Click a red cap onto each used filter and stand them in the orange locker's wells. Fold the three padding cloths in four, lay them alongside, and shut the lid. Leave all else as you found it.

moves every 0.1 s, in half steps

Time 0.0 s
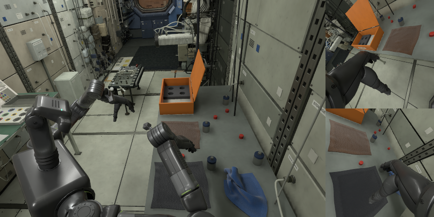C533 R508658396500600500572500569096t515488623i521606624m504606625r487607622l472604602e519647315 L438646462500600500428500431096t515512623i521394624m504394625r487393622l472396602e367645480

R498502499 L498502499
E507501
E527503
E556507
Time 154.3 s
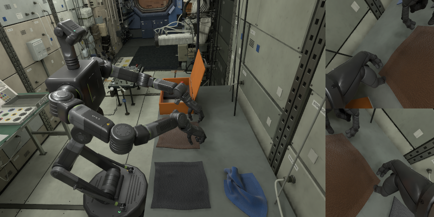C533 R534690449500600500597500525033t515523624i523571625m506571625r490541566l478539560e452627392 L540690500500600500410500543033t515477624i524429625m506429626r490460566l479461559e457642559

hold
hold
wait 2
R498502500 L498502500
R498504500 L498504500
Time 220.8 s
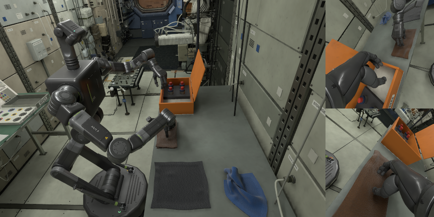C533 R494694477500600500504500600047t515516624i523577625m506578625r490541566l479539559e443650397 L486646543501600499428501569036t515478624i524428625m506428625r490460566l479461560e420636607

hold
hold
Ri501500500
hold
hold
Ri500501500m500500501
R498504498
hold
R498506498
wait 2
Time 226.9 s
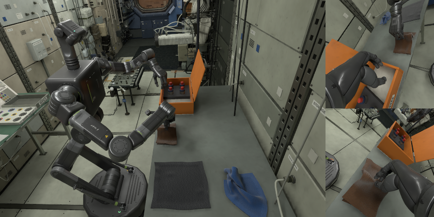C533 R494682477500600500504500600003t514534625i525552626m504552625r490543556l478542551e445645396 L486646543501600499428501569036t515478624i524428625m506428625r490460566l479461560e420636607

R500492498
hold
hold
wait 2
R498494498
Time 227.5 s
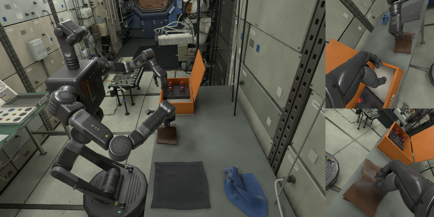C533 R495682477500600500504500600003t514534625i525552626m504552625r490543556l478542551e446645396 L486646543501600499428501569036t515478624i524428625m506428625r490460566l479461560e420636607

R498484500500502500500
R498472498
R498466498500502500500
R500458498500504500500
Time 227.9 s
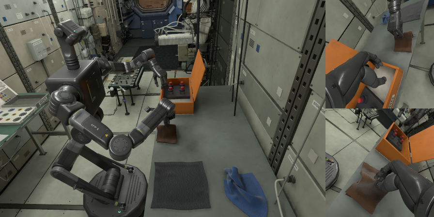C533 R494677477500600500505500600003t514534625i525552626m504552625r490543556l478542551e447643395 L486646543501600499428501569036t515478624i524428625m506428625r490460566l479461560e420636607

R502454500
R502452500500504500500
R504454500500506500500
R508462500500516500500
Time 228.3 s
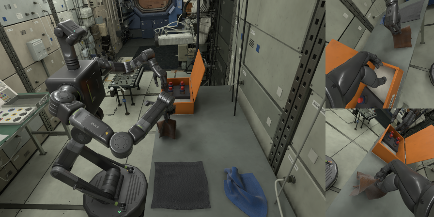C533 R495668478500600500508500600003t514534625i525552626m504552625r490543556l478542551e449639395 L486646543501600499428501569036t515478624i524428625m506428625r490460566l479461560e420636607

R510472500500526500500
R512480500500532500500
R514484501500536500500
R518486501500536500500m501489494
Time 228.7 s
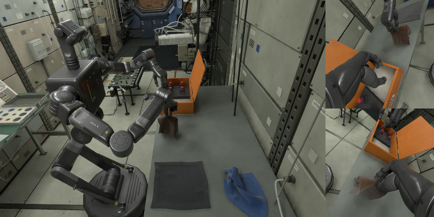C533 R498663478500600500528500596002t513534625i525551626m504552625r490543556l478542551e449638395 L486646543501600499428501569036t515478624i524428625m506428625r490460566l479461560e420636607

R518486501500534500500
R518488501500534500500
R520490501500536498500t504527490i495487495
R520492501500536498500e508488504
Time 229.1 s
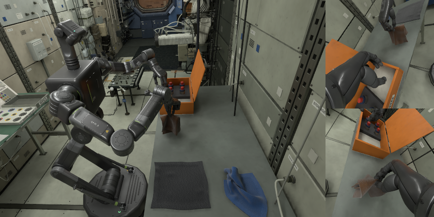C533 R502660479500600500550500586002t513535625i525551626m507553625r490543556l478542551e450637396 L486646543501600499428501569036t515478624i524428625m506428625r490460566l479461560e420636607

R520492501500534500500
R518496501500534500500i497486494m498488494
R516498499500534500500t506528489
R514500499500536498500
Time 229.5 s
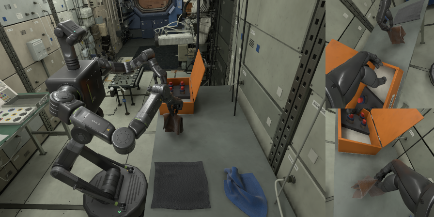C533 R506659479500600500569500572001t512535625i526549625m507553626r490543556l478542551e452635397 L486646543501600499428501569036t515478624i524428625m506428625r490460566l479461560e420636607

R514500501500536498500
R514502501500534500500i493490495
R516502501500534500500
R518502499500534500500i494489495
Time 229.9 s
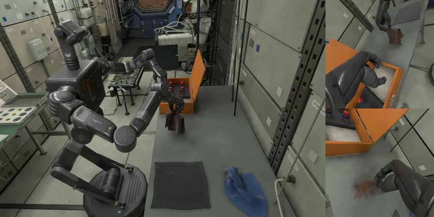C533 R510659480500600500585500553001t510535625i523550625m507553626r490543556l478542551e453636400 L486646543501600499428501569036t515478624i524428625m506428625r490460566l479461560e420636607

R518502499500534498500i497487495
R516502499500536498500
R516502501500536500500
R516502501500534500500
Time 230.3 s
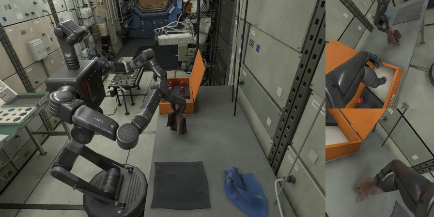C533 R513659480500600500595500532000t510535625i525548625m507553626r490543556l478542551e454636405 L486646543501600499428501569036t515478624i524428625m506428625r490460566l479461560e420636607

R518502501500534500500
R516504499500532500500
R514504499500530500500
R510502500498522500500
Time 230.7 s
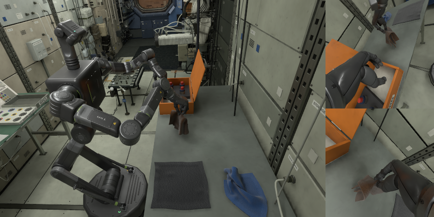C533 R517660480500600501600500510000t509535625i525548625m507553626r490543556l478542551e456636411 L486646543501600499428501569036t515478624i524428625m506428625r490460566l479461560e420636607

R506500500498516498500
R502500498500510498500
hold
hold
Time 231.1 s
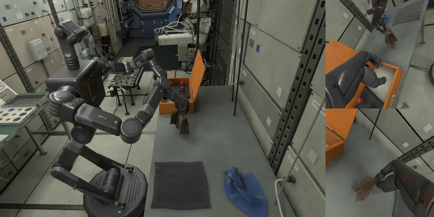C533 R518660480500600500600500502000t509535625i524547625m507553626r490543556l478542551e457636413 L486646543501600499428501569036t515478624i524428625m506428625r490460566l479461560e420636607

hold
hold
hold
hold
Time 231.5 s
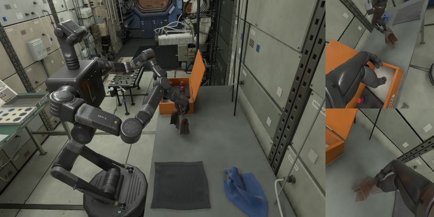C533 R518660480500600500600500502000t509535625i524547625m507553626r490543556l478542551e457636413 L486646543501600499428501569036t515478624i524428625m506428625r490460566l479461560e420636607

hold
hold
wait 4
Ri500504502
hold
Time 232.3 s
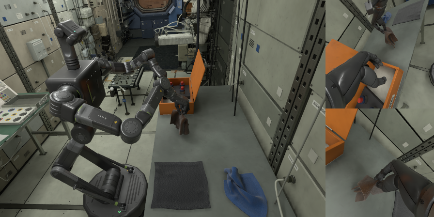C533 R518660480500600500600500502000t509536625i525548625m507553626r490543556l478542551e457636413 L486646543501600499428501569036t515478624i524428625m506428625r490460566l479461560e420636607

Ri500505502
Ri500505501m498487493
Ri499505501
Ri499505501
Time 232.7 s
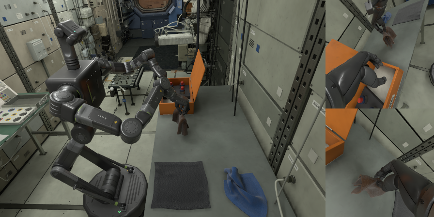C533 R518660480500600500600500502002t511540624i525557627m505555627r490543556l478542551e457636413 L486646543501600499428501569036t515478624i524428625m506428625r490460566l479461560e420636607

Ri499505501
Ri498505501
Ri498505500
Ri498505500
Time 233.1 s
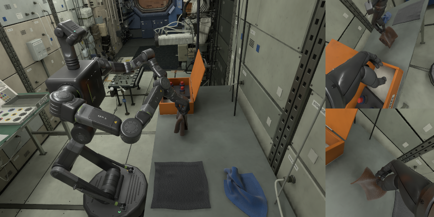C533 R518660480500600500600500502002t515544623i523565629m505556627r490543556l478542551e457636413 L486646543501600499428501569036t515478624i524428625m506428625r490460566l479461560e420636607

Ri499505500
hold
hold
Ri500505501
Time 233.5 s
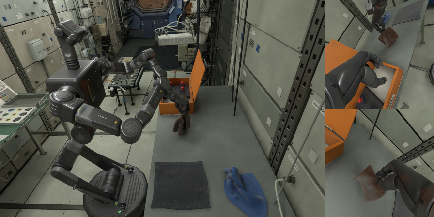C533 R518660480500600500600500502001t516545622i522566629m505556627r490543556l478542551e457636413 L486646543501600499428501569036t515478624i524428625m506428625r490460566l479461560e420636607

hold
Rt501517492i500504500
Ri500499500
Ri500497499
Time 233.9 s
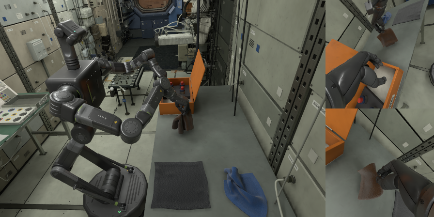C533 R518660480500600500600500502000t519551620i522571629m504555627r490543556l478542551e457636413 L486646543501600499428501569036t515478624i524428625m506428625r490460566l479461560e420636607

hold
hold
Ri500494499
Ri499493498
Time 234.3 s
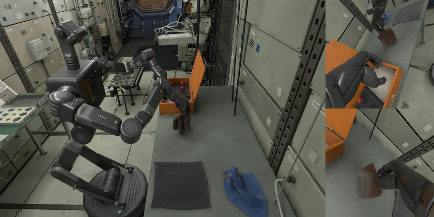C533 R518660480500600500600500502000t520551620i522569628m504554627r490543556l478542551e457636413 L486646543501600499428501569036t515478624i524428625m506428625r490460566l479461560e420636607

hold
Ri499493498
Ri500491498
hold
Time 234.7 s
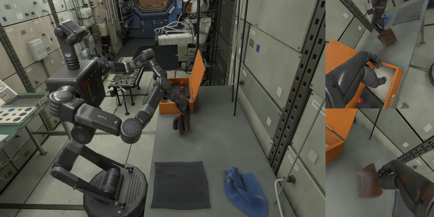C533 R518660480500600500600500502000t520551620i522568628m504554627r490543556l478542551e457636413 L486646543501600499428501569036t515478624i524428625m506428625r490460566l479461560e420636607

hold
Ri499491498
hold
hold
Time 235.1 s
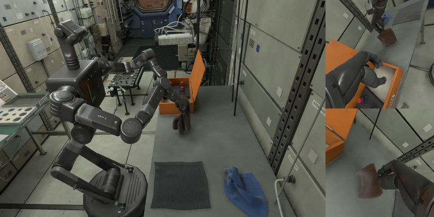C533 R518660480500600500600500502000t520551620i522568628m504554627r490543556l478542551e457636413 L486646543501600499428501569036t515478624i524428625m506428625r490460566l479461560e420636607

hold
hold
hold
hold
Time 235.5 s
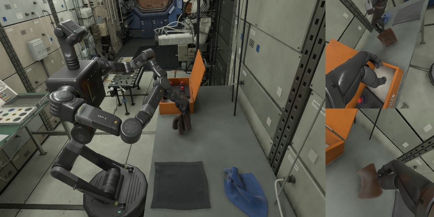C533 R518660480500600500600500502000t520551620i522568628m504554627r490543556l478542551e457636413 L486646543501600499428501569036t515478624i524428625m506428625r490460566l479461560e420636607

hold
hold
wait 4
R500504496
R504506494
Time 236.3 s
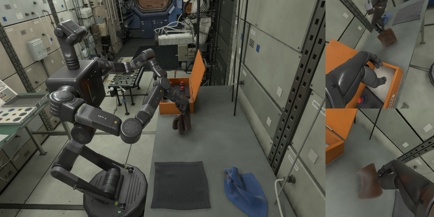C533 R518660480500600500600500502000t520551620i522568628m504554627r490543556l478542551e456636413 L486646543501600499428501569036t515478624i524428625m506428625r490460566l479461560e420636607

R506508492
R508508492
R510512490
R510514488e500494494
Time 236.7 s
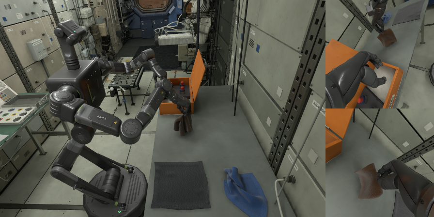C533 R520662479500600500600500502000t520551620i522568628m504554627r490543556l478542551e456636412 L486646543501600499428501569036t515478624i524428625m506428625r490460566l479461560e420636607

R510516488
R508516490500500500500
R508518490
R508518490
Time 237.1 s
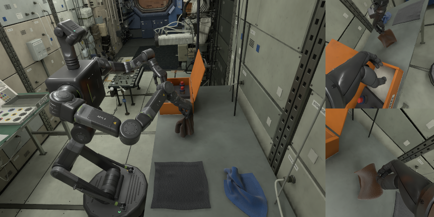C533 R523665477500600500600500502000t520551620i522568628m504554627r490543556l478542551e456636411 L486646543501600499428501569036t515478624i524428625m506428625r490460566l479461560e420636607

R508518490
R508518490
R508516490
R508516488
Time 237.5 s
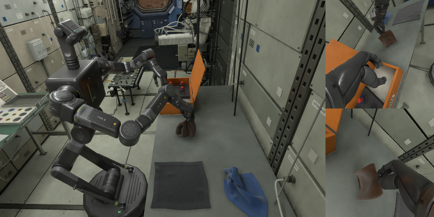C533 R524668475500600500600500502000t520551620i522568628m504554627r490543556l478542551e455637411 L486646543501600499428501569036t515478624i524428625m506428625r490460566l479461560e420636607

R508516490
R508516492
R504512494
R502510494
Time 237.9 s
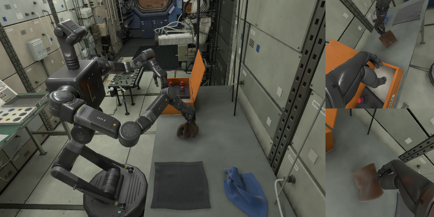C533 R526671474500600500600500502000t520551620i522568628m504554627r490543556l478542551e455638410 L486646543501600499428501569036t515478624i524428625m506428625r490460566l479461560e420636607

hold
hold
hold
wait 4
R502500496
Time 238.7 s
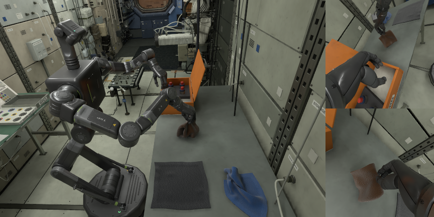C533 R526671474500600500600500502000t520551620i522568628m504554627r490543556l478542551e454638410 L486646543501600499428501569036t515478624i524428625m506428625r490460566l479461560e420636607

R504500494
R508498490
R510498488
R511500486
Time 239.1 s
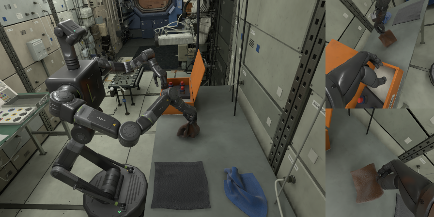C533 R528671472500600500600500502000t520551620i522568628m504554627r490543556l478542551e455638410 L486646543501600499428501569036t515478624i524428625m506428625r490460566l479461560e420636607

R511506486
R511510486
R512514488
R510516488
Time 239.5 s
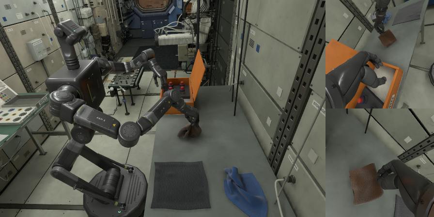C533 R531673470500600500600500502000t520551620i522568628m504554627r490543556l478542551e455638409 L486646543501600499428501569036t515478624i524428625m506428625r490460566l479461560e420636607

R510518490
R508518490
R508518490
R508516490
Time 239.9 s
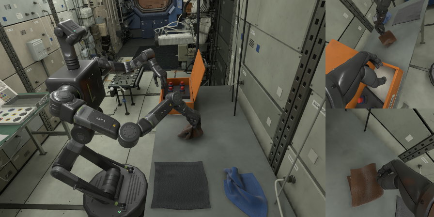C533 R533676468500600500600500502000t520551620i522568628m504554627r490543556l478542551e454639409 L486646543501600499428501569036t515478624i524428625m506428625r490460566l479461560e420636607

R508518490
R508518492
R506520492
R506520492
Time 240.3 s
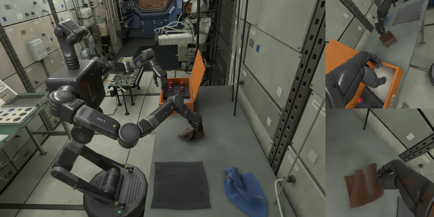C533 R534679466500600500600500502000t520551620i522568628m504554627r490543556l478542551e454640410 L486646543501600499428501569036t515478624i524428625m506428625r490460566l479461560e420636607

R504522492
R504520494
R504522494
R504522494
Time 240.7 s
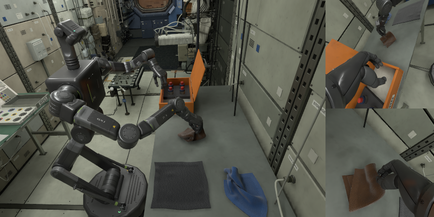C533 R536683465500600500600500502000t520551620i522568628m504554627r490543556l478542551e453641410 L486646543501600499428501569036t515478624i524428625m506428625r490460566l479461560e420636607

R504522494
R504520494
R504518494
R502514494
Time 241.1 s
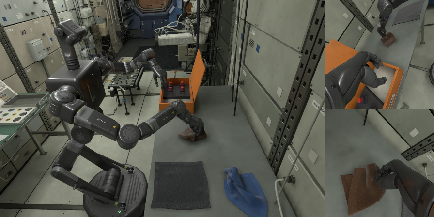C533 R537687465500600500600500502000t520551620i522568628m504554627r490543556l478542551e453642411 L486646543501600499428501569036t515478624i524428625m506428625r490460566l479461560e420636607

R500510494
R500506496
hold
hold
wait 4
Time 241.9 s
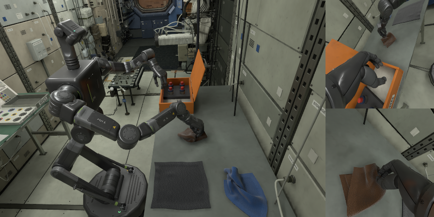C533 R537688464500600500600500502000t520551620i522568628m504554627r490543556l478542551e453643411 L486646543501600499428501569036t515478624i524428625m506428625r490460566l479461560e420636607

R496496500
R496492502498500502500
R494486504496500504500
R492482504494500504500
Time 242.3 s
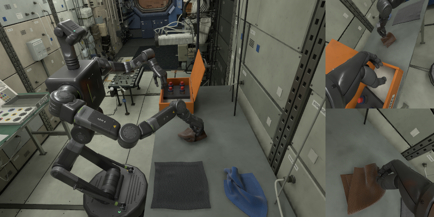C533 R536686465498600498600502502000t520551620i522568628m504554627r490543556l478542551e453642412 L486646543501600499428501569036t515478624i524428625m506428625r490460566l479461560e420636607

R490478506492500506500e514476507
R490476508492500506500
R492474508492500506500
R490474508492500506500
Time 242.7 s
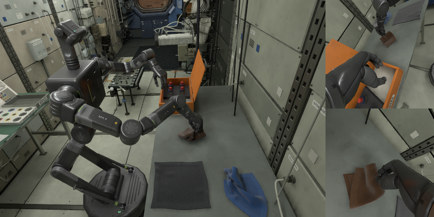C533 R535681466494600493600506502000t520551620i522568628m504554627r490543556l478542551e456638413 L486646543501600499428501569036t515478624i524428625m506428625r490460566l479461560e420636607

R490476506490500508500
R488476508490500508500
R486478511492500508500
R486480511492500506500
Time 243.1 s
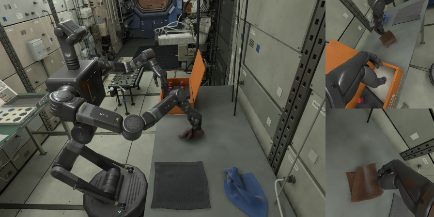C533 R532676468489599487599511501000t519551620i522567628m504554627r490543556l478542551e458634417 L486646543501600499428501569036t515478624i524428625m506428625r490460566l479461560e420636607

R486482511492500506500
R486484511492500506500
R490486506494500504500
R492490504496500502500
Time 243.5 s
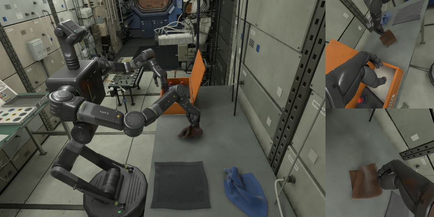C533 R530673470486597483599515501000t519551620i522567628m504554627r490543556l478542551e459632420 L486646543501600499428501569036t515478624i524428625m506428625r490460566l479461560e420636607

R494496502498500502500
hold
R498500498
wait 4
R496498500
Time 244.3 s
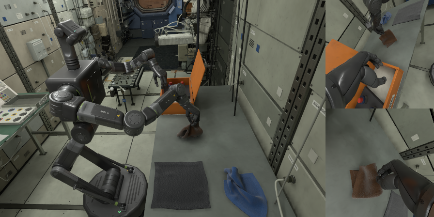C533 R530673470485597482599516501000t519551620i522567628m504554627r490543556l478542551e459631421 L486646543501600499428501569036t515478624i524428625m506428625r490460566l479461560e420636607

R494494502
R490488504
R488486506
R488484506
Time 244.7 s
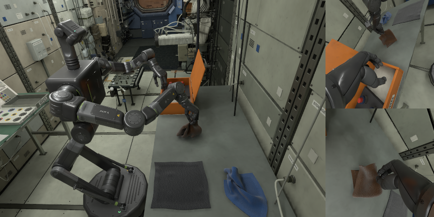C533 R528670472485597482599516501000t519551620i522567628m504554627r490543556l478542551e459631421 L486646543501600499428501569036t515478624i524428625m506428625r490460566l479461560e420636607

R488484506
R488484506
R488486506
R488488506
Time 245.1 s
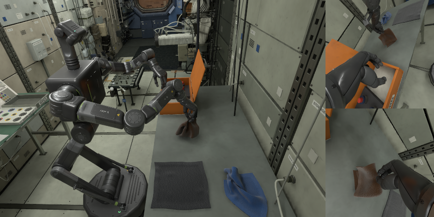C533 R527667473485597482599515501000t519551620i522567628m504554627r490543556l478542551e460630421 L486646543501600499428501569036t515478624i524428625m506428625r490460566l479461560e420636607

R490490504
hold
hold
hold
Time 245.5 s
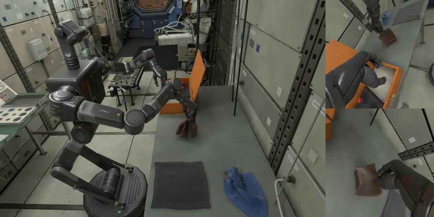C533 R526666474485597482599516501000t519551620i522567628m504554627r490543556l478542551e460630421 L486646543501600499428501569036t515478624i524428625m506428625r490460566l479461560e420636607

hold
hold
hold
hold
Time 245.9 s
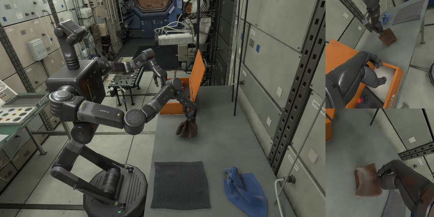C533 R526666474485597482599516501000t519551620i522567628m504554627r490543556l478542551e460630421 L486646543501600499428501569036t515478624i524428625m506428625r490460566l479461560e420636607

R498500498
hold
hold
hold
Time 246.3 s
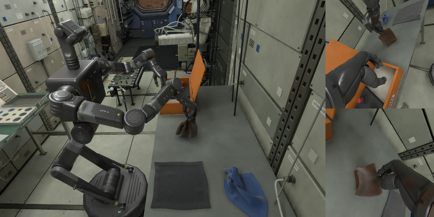C533 R526666474485597482599516501000t519551620i522567628m504554627r490543556l478542551e460629421 L486646543501600499428501569036t515478624i524428625m506428625r490460566l479461560e420636607

R498504498500498500500
R500508496500496500500
R502512494500492500500
R504514492500490500500
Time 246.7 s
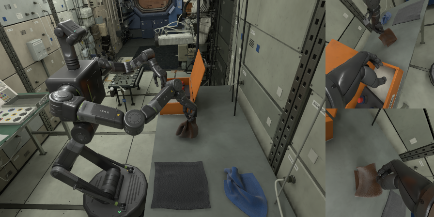C533 R526667473485597481599516505000t519551620i522567628m504554627r490543556l478542551e460630420 L486646543501600499428501569036t515478624i524428625m506428625r490460566l479461560e420636607

R504518494500488498500
R504520494500488498500
R502522496500490500500
R502522496500494500500
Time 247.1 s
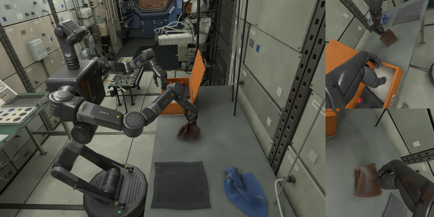C533 R527671473487597480598516512000t520551620i522567628m504554627r490543556l478542551e459632419 L486646543501600499428501569036t515478624i524428625m506428625r490460566l479461560e420636607

R502522496500496500500
R502522494500496498500
R504522492502496498500
R504520492504496498500
